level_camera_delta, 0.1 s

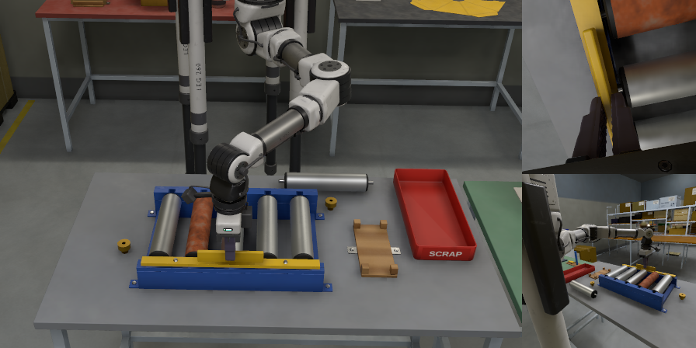R -53 890 1018, 0 100 0, 1 0 100, 7. Base. Camera 989, 1 56 83, 100 -1 0

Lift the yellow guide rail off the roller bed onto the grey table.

R500486500500500500493 B500500500
